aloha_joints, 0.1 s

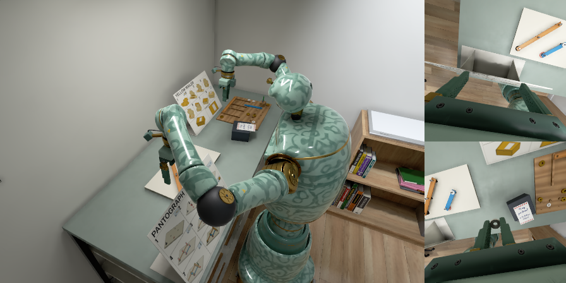R joints 134 50 -104 100 -105 118 10, 480 -256 316, 1 5 -100, -1 -100 -5, 21. L joints 153 63 -117 108 164 -130 89, 417 343 345, 0 0 -100, 0 -100 0, 110. Torso joints 274. Base. Camera 64 817 937, 33 -71 -63, -91 -42 1
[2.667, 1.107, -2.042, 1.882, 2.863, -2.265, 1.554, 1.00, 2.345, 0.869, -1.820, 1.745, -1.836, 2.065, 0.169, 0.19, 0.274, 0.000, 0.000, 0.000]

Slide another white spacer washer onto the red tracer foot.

[2.667, 1.106, -2.041, 1.881, 2.863, -2.264, 1.554, 1.00, 2.272, 0.749, -1.746, 1.737, -1.801, 2.006, 0.323, 0.00, 0.274, 0.000, 0.000, 0.000]
